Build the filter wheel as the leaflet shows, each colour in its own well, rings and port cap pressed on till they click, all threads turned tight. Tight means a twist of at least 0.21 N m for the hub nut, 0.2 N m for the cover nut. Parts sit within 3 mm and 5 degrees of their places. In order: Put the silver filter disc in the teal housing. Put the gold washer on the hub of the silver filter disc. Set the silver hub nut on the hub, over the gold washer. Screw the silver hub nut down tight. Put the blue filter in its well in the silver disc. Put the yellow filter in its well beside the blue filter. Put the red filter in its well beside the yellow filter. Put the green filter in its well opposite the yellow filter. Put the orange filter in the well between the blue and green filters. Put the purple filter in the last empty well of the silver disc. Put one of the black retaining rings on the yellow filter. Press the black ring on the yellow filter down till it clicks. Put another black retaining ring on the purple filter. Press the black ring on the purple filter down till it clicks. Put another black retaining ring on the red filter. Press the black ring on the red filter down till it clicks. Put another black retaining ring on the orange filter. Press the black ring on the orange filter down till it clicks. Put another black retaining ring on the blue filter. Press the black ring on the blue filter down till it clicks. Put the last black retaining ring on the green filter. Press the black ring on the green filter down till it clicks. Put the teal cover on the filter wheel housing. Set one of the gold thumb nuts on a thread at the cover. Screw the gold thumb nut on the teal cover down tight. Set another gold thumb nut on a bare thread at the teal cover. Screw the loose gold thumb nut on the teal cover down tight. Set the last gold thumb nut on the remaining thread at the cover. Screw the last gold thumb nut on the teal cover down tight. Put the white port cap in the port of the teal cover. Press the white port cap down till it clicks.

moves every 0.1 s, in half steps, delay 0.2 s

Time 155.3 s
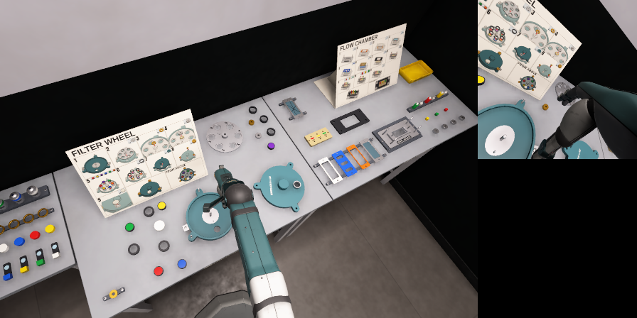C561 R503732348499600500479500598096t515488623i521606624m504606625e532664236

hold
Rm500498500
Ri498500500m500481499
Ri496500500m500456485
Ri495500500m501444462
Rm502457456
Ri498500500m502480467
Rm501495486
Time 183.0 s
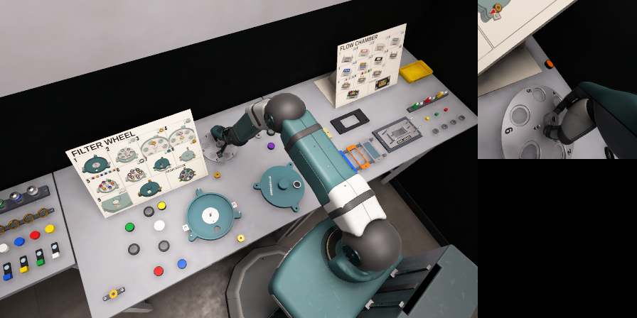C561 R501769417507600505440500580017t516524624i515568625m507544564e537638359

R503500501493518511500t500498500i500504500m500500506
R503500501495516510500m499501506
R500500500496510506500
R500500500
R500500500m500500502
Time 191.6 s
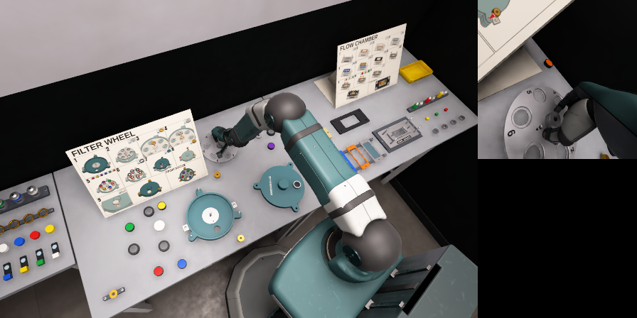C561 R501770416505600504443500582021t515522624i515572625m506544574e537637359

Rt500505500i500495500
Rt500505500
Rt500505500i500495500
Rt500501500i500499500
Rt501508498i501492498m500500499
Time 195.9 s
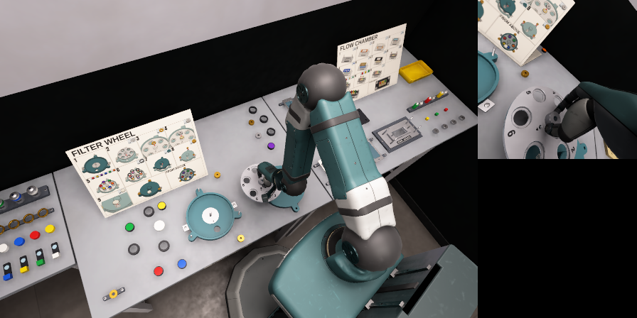C561 R537749359500600500453500588010t515531624i515566625m507545563e544611354

R402498442500462500500
R395500446500462500500
R393502452498466501500
R395506457498470501500
R408510463499474503500
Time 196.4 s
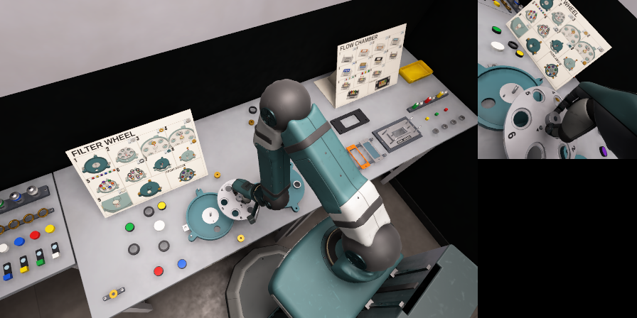C561 R515749345501600500428500569009t514531624i515566625m507545563e525610337

R423514468499480503500
R446516479498488501500
R468516488500492500500
R483510493
hold
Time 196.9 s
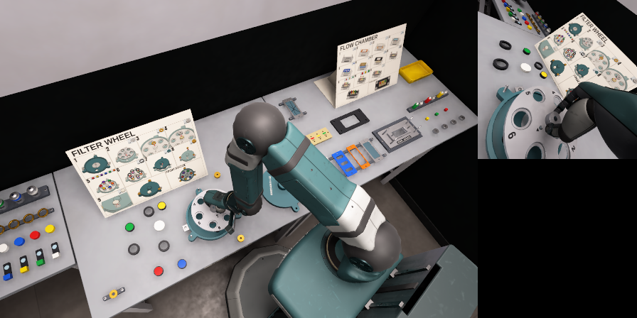C561 R496753337501600500417501555009t514531624i515566625m507545563e515613329

hold
hold
hold
R502504499499502503500
R502508499498506505500
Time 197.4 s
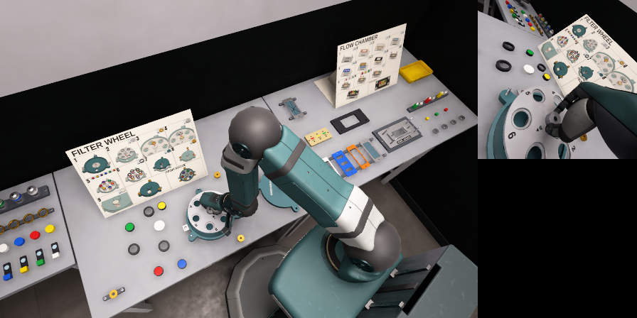C561 R494754337500600500416500554009t514531624i515566625m507545563e515614328

R503508501498506505500
R503508501499504503500
R502508499
R500508500
R500508500
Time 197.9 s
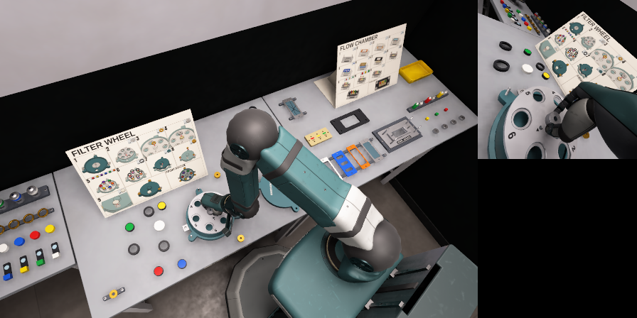C561 R495757337497600499418499557009t514531624i515566625m507545563e514617329

R500510500
R500510500
R500512500
R502512499
R502514499
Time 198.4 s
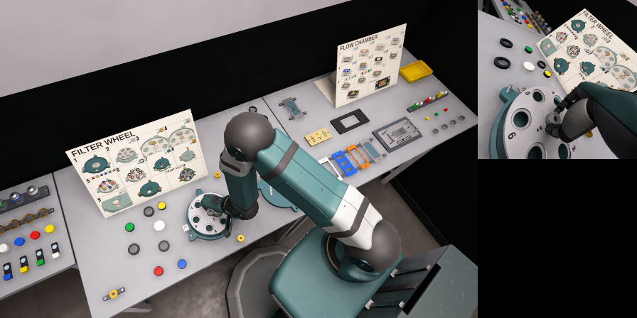C561 R494761337497600499418499557009t514531624i515566625m507545563e512621330

R500514500
R500514500
R500514500
R500512500
R502510499
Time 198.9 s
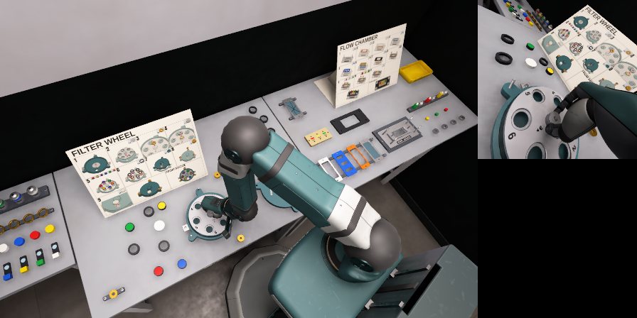C561 R494765337497600499418499557009t514531624i515566625m507545563e511626331

R500506500
R500502500
hold
hold
R500500500t502510497i502489497
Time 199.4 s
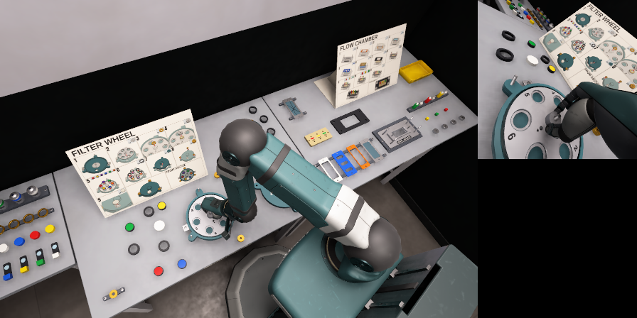C561 R494767337497600499418498557011t514530624i515566625m507545563e511627331

Rt501500500i500499500
Rt500498500i500502500
Rt500496500i500504500
Rt500492500i500507500m500499503
Rt500491500i500507500m500499506
Rt501492500i500503500
Rt501495500m500500506
Rt501498500m500500506
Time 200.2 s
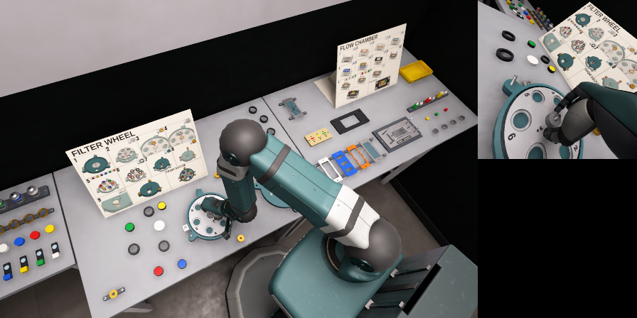C561 R494767337497600499418499557024t515520624i515574625m507544568e511627331

Rt500501500
hold
hold
R500486500t500502500m500500501
R497470499t500500501
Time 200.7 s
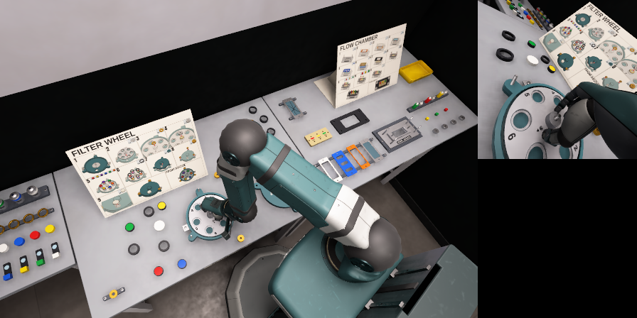C561 R494767337497600499418499557023t515520624i515573625m507543573e511627331

R487460488499498503500
R471460474497494503500t500499500
R453470458494492502500
R435482443491490503500
R426490436489492506500
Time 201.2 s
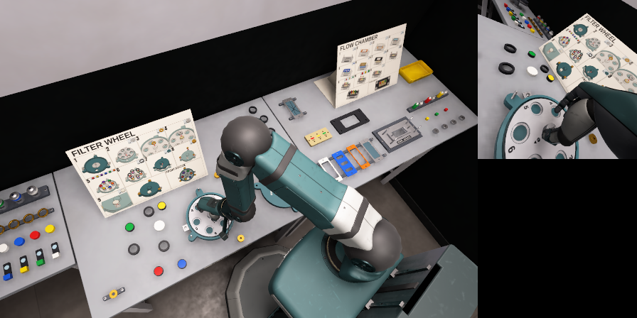C561 R488758331496600496416498554023t515520624i515573625m507543574e510618324

R424496432488494507500
R424500432488496507500
R424502432486498507500
R424504432486500509500
R424506432484502510500
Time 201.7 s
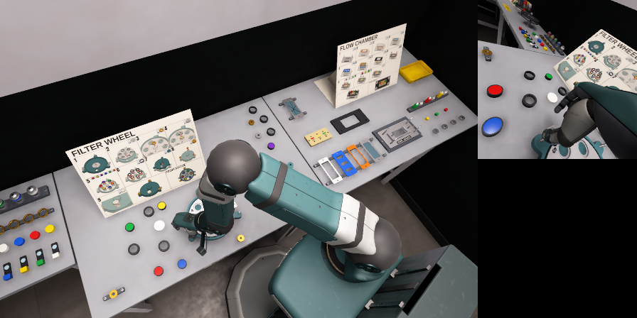C561 R465757312490598484413499550024t515520624i515573625m507543574e504618309

R424508432484504510500
R427508433484504510500
R427510433483504511500
R427510433483504511500
R427510435484504510500
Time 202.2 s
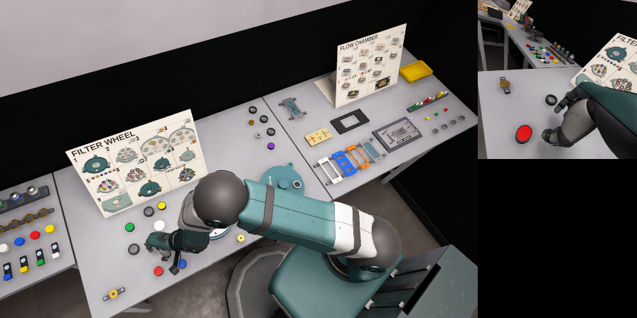C561 R444759293480593469415500553024t515520624i515573625m507543574e499625296

R427512435484504510500
R428514437484502510500
R431516440486502509500
R440514447490500508500
R453512458493498505500
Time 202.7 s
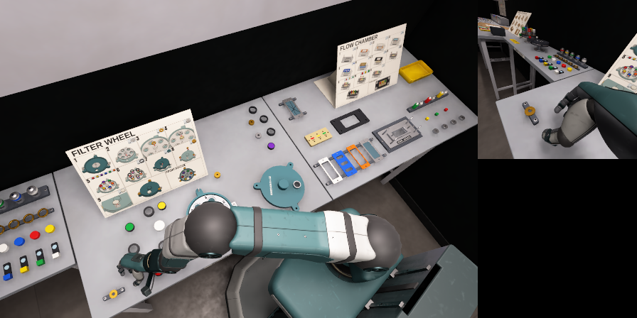C561 R424763275472586457416500555024t515520624i515573625m507543574e496636286

R466510470
R479508482499498503500
R488504491501498502500
hold
R500500500
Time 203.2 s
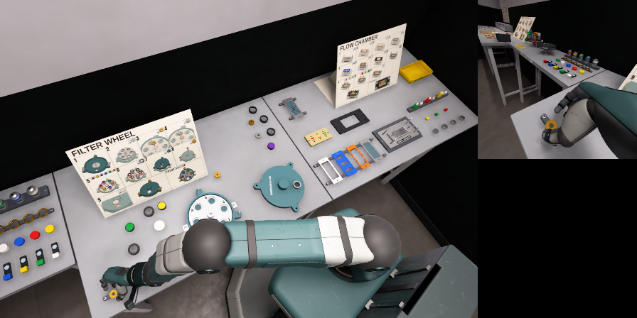C561 R417765269472585455415500553024t515520624i515573625m507543574e495642282

hold
hold
R501508502
R503516501
R502522499
R502524499t500505500i500495500
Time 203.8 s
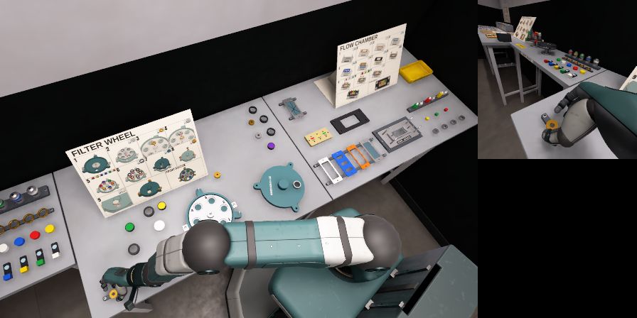C561 R417768269472585455415500553024t515520624i515573625m507543574e495644282

R501520502
R501514502i500495500
R500508500t500504500i500495500
R500504500t500504500i500495500
Ri500495500
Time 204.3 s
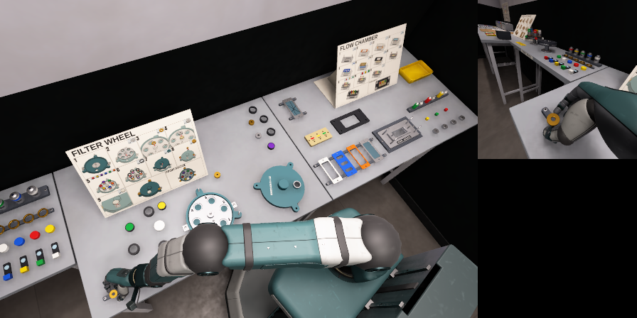C561 R418771269472585455415500553016t516525624i515567625m507543574e495648282

Rt499504500i500495500
Rt499505500i500494500
Ri500496500
R502502499t499503499i500496499
R504490501t500507498i501492497m500500498
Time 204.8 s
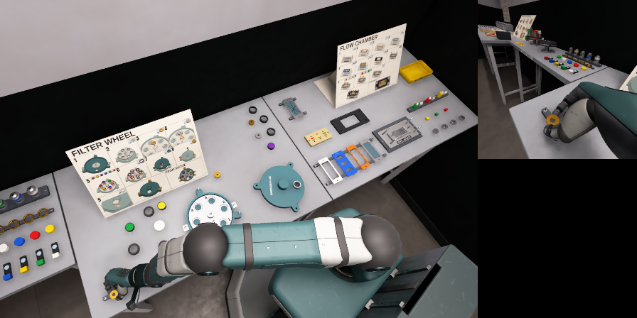C561 R417771269471585455415499553011t516528625i515564626m507543574e495649282

R509474507t500510497i502488496m500500497
R525462523500504500500t501508498i502491497
R546462539500508500500t501505499i501495499m500500497
R564466553499510498500i501496499m500500497
R574472564499512498500t501506499i500495499m500500497
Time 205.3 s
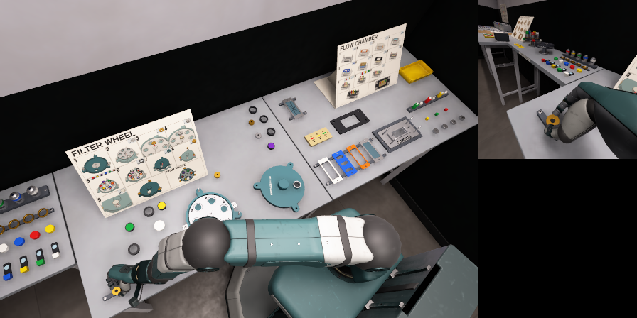C561 R423765274470585456417500556010t515528624i516562625m507544571e495639284

R580476569500514500500t501507498i501493498m500500497
R583480570500514500500t501508498i501492498m500500497
R583484572500516500500t501509497i501491497m500500497
R582486573500518500500t501510498i501490497m500500497
R584490574499518498500m500500497
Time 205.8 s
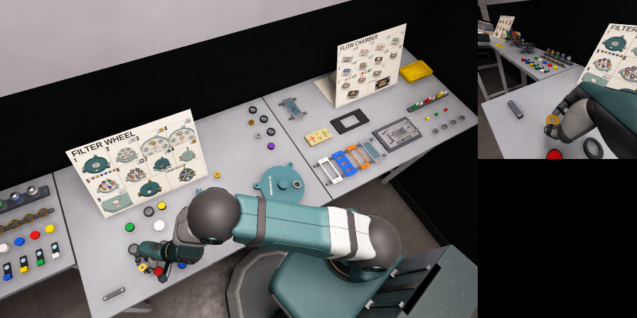C561 R445758293465585461425500566010t516528624i516563626m507544566e498628296

R584490574500520500500t501510498m500501498
R584492574500522500500m500501498
R584494574500522500500
R584496574500524500500
R584498574500524500500
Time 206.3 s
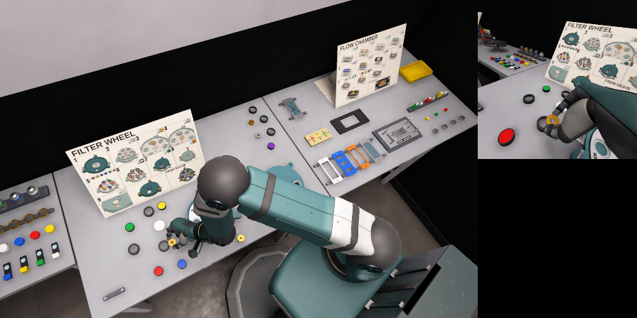C561 R467755313458585468439500580010t516528624i515562625m507545563e502625311

R584502574500526500500
R581506571500526500500
R572510563499524498500
R560512553499520498500
R543514536500514500500
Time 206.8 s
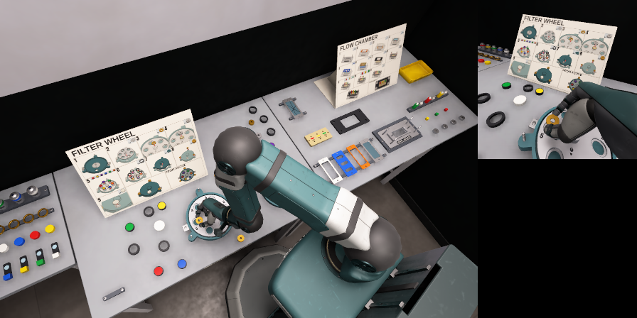C561 R490756333451585479462501592010t516528624i515562625m507545563e509628329

R527516522500510500500t501507498i501494498
R513512512t501506499i501495499
R505504507t501504499i501496499m500500502
R501500504502500499500
Rm500499503
